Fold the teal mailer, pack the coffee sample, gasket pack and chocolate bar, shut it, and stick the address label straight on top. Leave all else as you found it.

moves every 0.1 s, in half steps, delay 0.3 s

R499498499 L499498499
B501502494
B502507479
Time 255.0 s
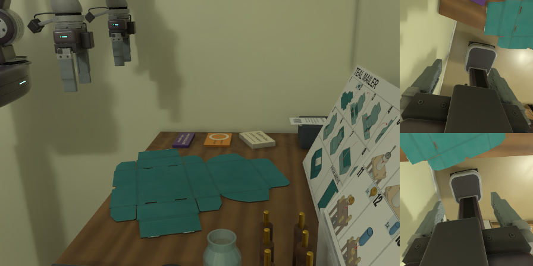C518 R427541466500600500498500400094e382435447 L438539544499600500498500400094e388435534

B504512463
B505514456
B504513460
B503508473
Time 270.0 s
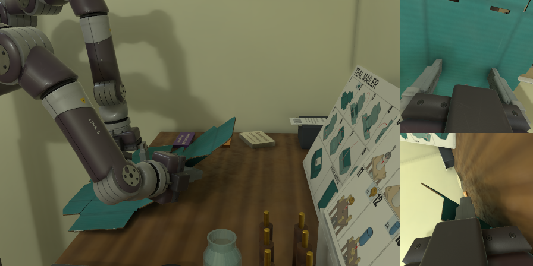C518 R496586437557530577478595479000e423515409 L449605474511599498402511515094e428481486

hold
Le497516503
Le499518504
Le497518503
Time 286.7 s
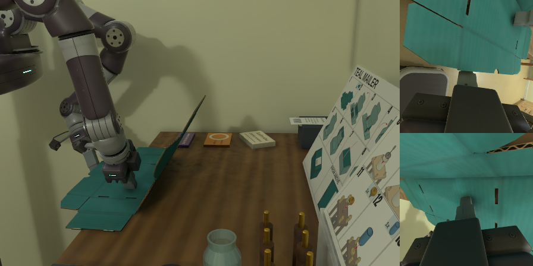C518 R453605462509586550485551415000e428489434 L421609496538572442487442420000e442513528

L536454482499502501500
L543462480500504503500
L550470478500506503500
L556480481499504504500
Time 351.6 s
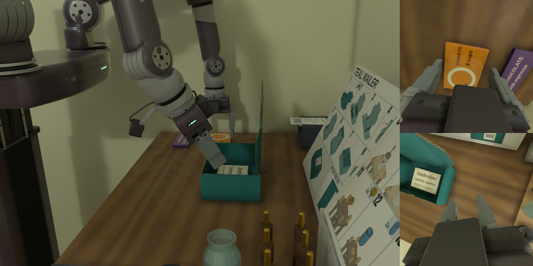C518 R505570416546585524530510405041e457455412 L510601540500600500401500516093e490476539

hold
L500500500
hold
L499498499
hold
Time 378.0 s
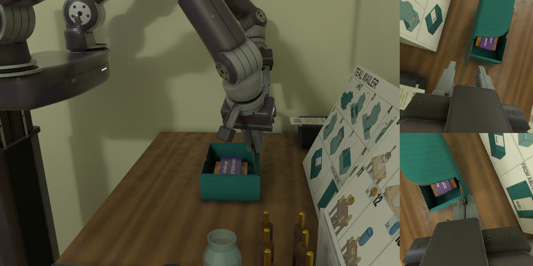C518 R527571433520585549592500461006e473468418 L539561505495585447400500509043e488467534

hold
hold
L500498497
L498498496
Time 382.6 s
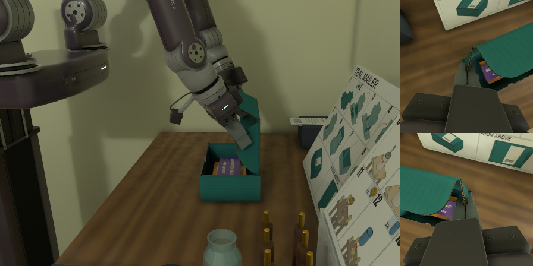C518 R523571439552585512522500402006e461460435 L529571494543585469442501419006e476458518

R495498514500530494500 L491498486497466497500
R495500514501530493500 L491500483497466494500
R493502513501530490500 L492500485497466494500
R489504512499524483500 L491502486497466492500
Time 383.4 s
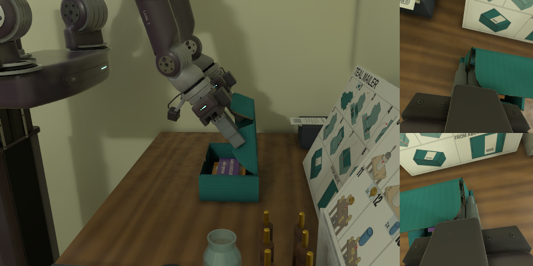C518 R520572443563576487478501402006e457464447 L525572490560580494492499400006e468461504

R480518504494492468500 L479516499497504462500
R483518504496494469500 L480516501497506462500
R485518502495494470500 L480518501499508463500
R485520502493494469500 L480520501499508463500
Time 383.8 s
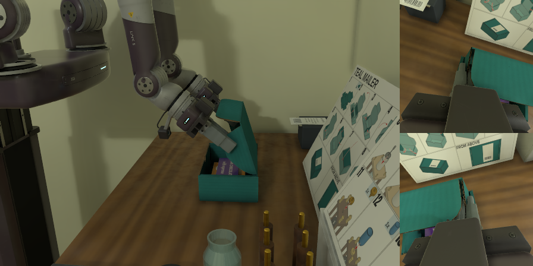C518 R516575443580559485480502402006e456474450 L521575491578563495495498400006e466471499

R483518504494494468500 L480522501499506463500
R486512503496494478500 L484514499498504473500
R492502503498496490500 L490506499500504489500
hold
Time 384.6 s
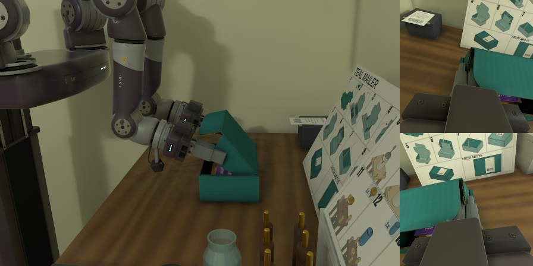C518 R511580444593534487486501401006e456491452 L516580491593535489488499401006e465491495

R479490502e483494501
R453480500497500500500
R439476501
R436476501497498500500
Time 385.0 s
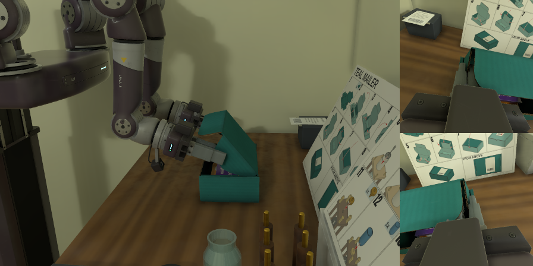C518 R510580444593535487485501401014e454491452 L516580491593535489488499401006e465491495

R458472483492488509500
R487466458484476523497
R503462440480470531500
R506460440480466533500
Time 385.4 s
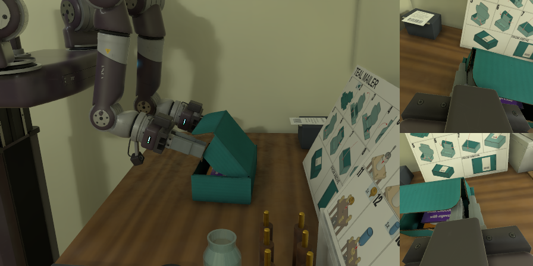C518 R498574443592537489489497401014e450484451 L516580491593534488488499401006e465491495

R512462451480462533500
R520466464480460531500
R530472482483458528500
R541476497484456526496
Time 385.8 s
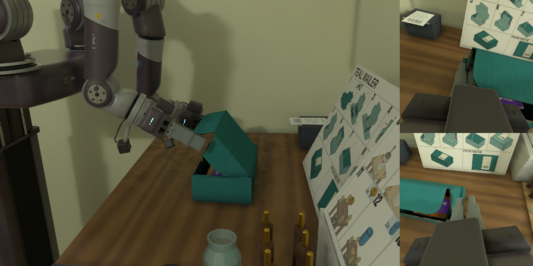C518 R500566432581558504517484403011e448464430 L516580491593534489488499401006e465492495

R548478507485454525500
R553480513487454523500
R553482519488454522500
R553484522491454522495
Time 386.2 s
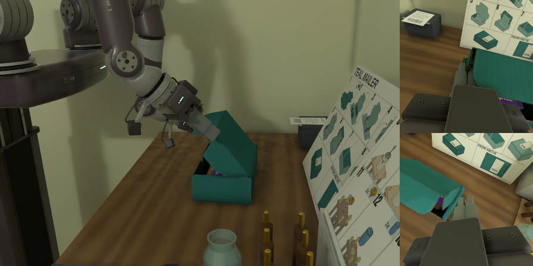C518 R508561430564574521551480416004e449453425 L516580491593534489488499401006e465491495

R552490532491452522500
R550496543491452519500
R541510562492458517500
R529524581495464514500
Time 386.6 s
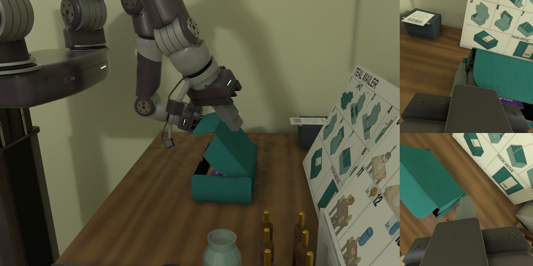C518 R521559435541585534579485441000e461451424 L516580491593535489488499401006e465491495

R522534591498468511500
R519536594499472510500
R515536590499476507500
R509534582499478507500
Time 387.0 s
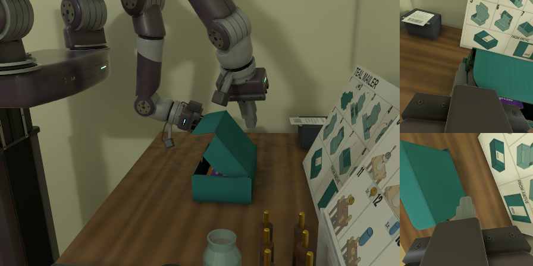C518 R528564450520590539594494467000e471460432 L516580491593535489488499401006e465491495

R500530562500484506500
R487526540501490501500
R478522521
R472520510
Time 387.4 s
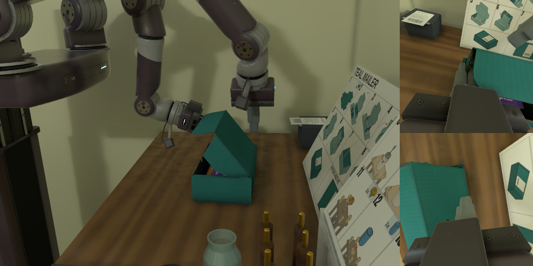C518 R531572467507592539598500482000e477471442 L516580491593535488488499401006e465491495

R480512504500500500500
hold
hold
hold
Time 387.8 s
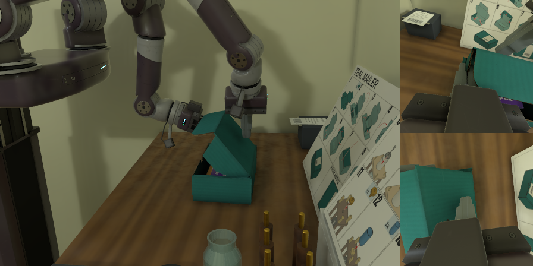C518 R527576470507591540599500484000e477472444 L516580491593535489488499401006e465491495

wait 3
R499498499
hold
hold
L500500500500498500510
L500500500500498500508
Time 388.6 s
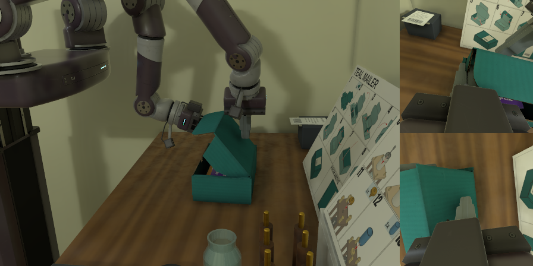C518 R527576470506591540599500484000e477472444 L516580491593535489488499401006e465491495

L497498500
L470488505500504500500
L433474511501508501500
L423472510503506511500
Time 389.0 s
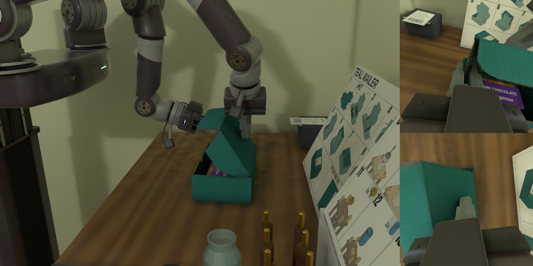C518 R527576470506591540599500484000e477472444 L516580491593535489489499401014e465491495

L438480508505502524500
R497500500 L455486507506500532500
L462488506506500535492
R494504500 L458490486506500535500
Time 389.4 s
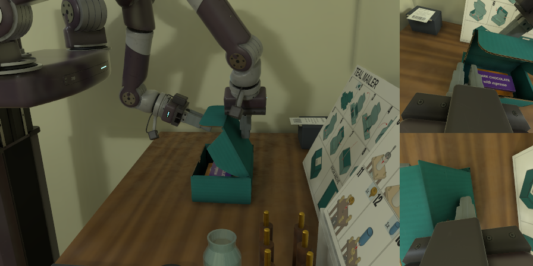C518 R527576470506591540599500484000e477472444 L503576494589544487485500401014e459482494

R487510502 L452488461504500537495
R482516502 L449486434504500528500
R479520502 L454488411502500515500
R479520502 L470494429
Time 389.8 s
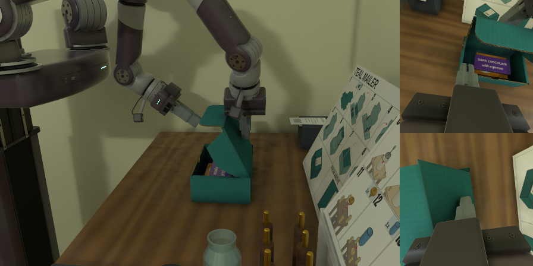C518 R526577470507591540599499484000e477472444 L494573491575566489485500401000e454466493

L487498469
L497498494
hold
hold
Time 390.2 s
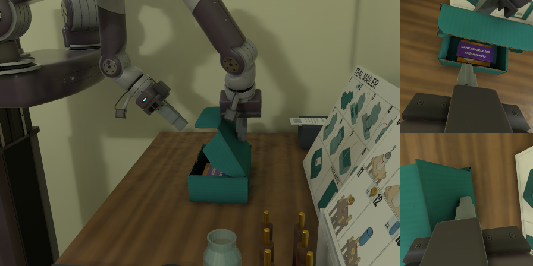C518 R525578470508591540599499484000e477472444 L487572478570570490485501401000e445462485

hold
hold
hold
L511512535500502497519
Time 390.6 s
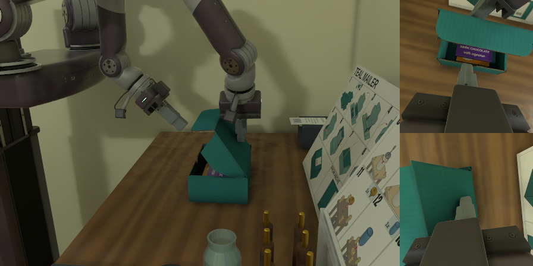C518 R524579470507591540599500484000e477472444 L487572478570571490485500401000e445462485

R499502501 L525526570500504492535
L543528572496502483500
R499500501 L553522557495500473506
L552514538494502468500
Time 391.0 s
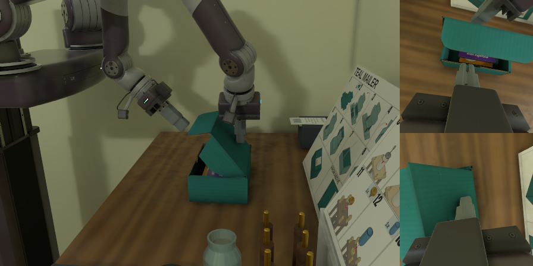C518 R524579470507591540599500484000e477472444 L490575485572569489483501401034e450466489

R496498502 L547508519496504466500
R496498502 L540502507499504466500
R499496501 L537500499499504466500
L537504496499504475500
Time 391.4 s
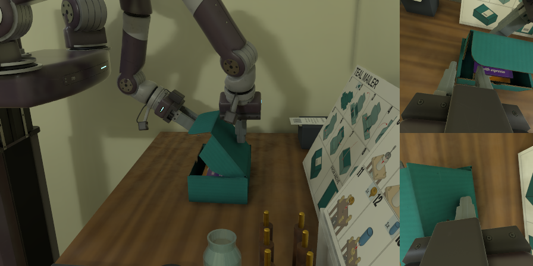C518 R524579470507591540599500484000e477472444 L502579493584552485482501402040e460480495

L535506497499502483500
R497498500 L521504498
hold
hold
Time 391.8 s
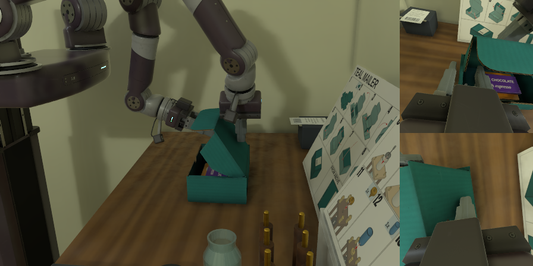C518 R524579471507591540599500484000e477472444 L510580492592535482479503402040e464491497

hold
hold
hold
hold
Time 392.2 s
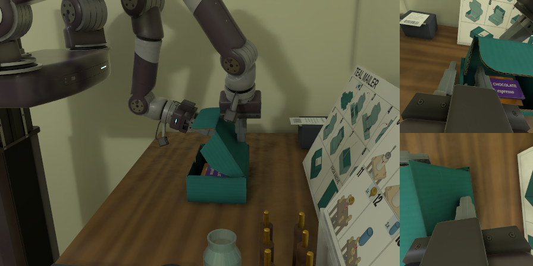C518 R524579471506591540599500484000e477472444 L511580492592535482479504402040e464492497

L501490501506506511500
L501482501512510522480
L499486504509508517500
hold
L499498499500500503500
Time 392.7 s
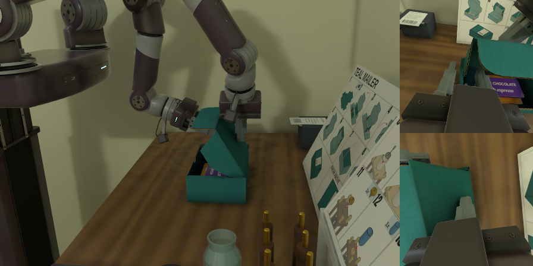C518 R524579470506591540599500484000e477472444 L512578492588543480475506403020e466485499

L499498499
L497498500500500500500
hold
hold
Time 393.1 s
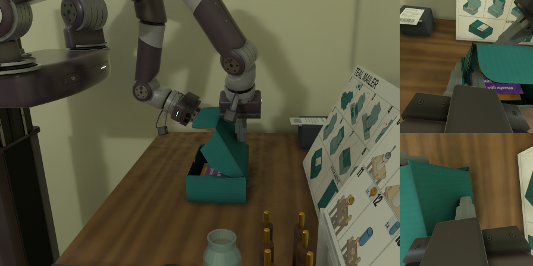C518 R524579471506591540599500484000e477472444 L512578492586546480474506404020e466482500

L499500501500500500480
hold
L499498499
hold
R498498496
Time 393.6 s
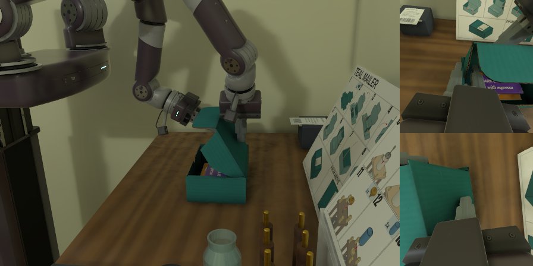C518 R524579470507591540599500484000e477472444 L511578492586546480474506404002e466483501

R506486473 L501498499499498499500
R513476444 L506498500496494499500
R510478422 L513500498494492497500
R503490408 L518500498494492497500
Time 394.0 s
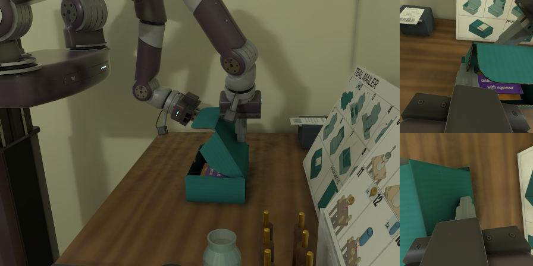C518 R525578468506591540599500484000e477471443 L512578492587546480475506403002e466483500

R500498405 L523500499494492497500
R501502408 L524500500493490496500
R497508415 L527500503493490496500
R487514426 L527500500493490496500
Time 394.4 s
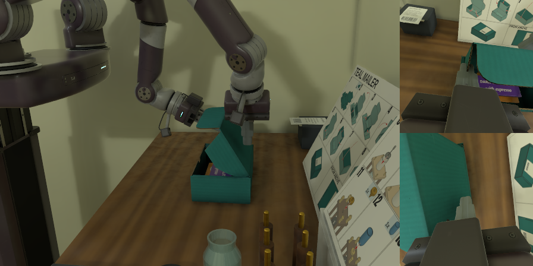C518 R526575449506591540599500484000e476471431 L516578492588545483480503402002e467483500

R477518454 L524500500493490496500
R471520481 L518500501494492497500
R465520503 L513498501496496499500
R464518516 L509498502497498497500
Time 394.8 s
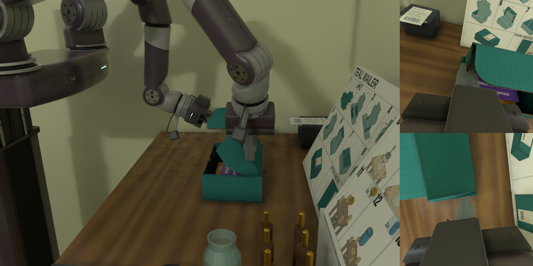C518 R523578434506591541599500484000e475473421 L522579492590542489488498401002e468485499

R476510514
R489502506
hold
hold
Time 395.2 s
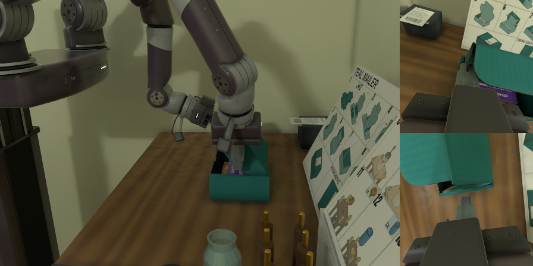C518 R517582435507591540599500484000e475472421 L524579492590541490490497401002e469486499

R500500511
R502500521 L499498499497498500500
R504500525
R502500524 L497500500497500497500
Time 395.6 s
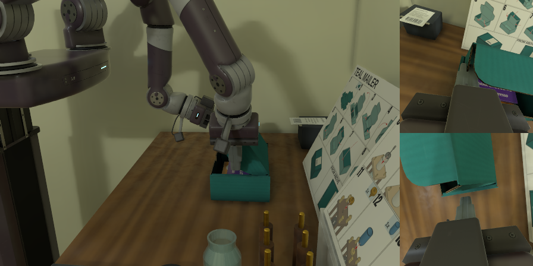C518 R517582436506591540599500484000e475472422 L524579492591541490490497401002e469486499

R496506516 L494506500495500487500
R493512507 L490514502495500476500
R492514503 L487520502495500473500
R493514502 L487520502495500476500
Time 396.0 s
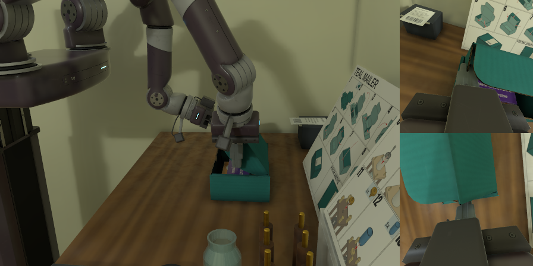C518 R518583440506591540599500484000e476473425 L524580492592538491492495400002e468489498

R494508500 L492510500498502485500
L494504500
hold
hold
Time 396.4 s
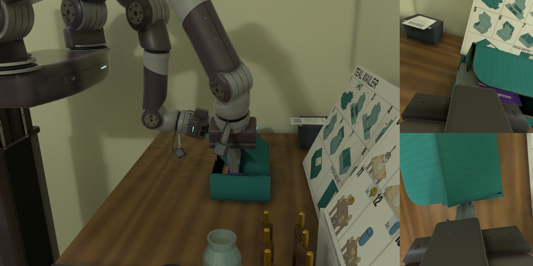C518 R517586441506591540599500484000e476475425 L522583492597521490491494401002e467502497

R521468486
R543442480
R551446512
R549462556 L496500502
R539478588
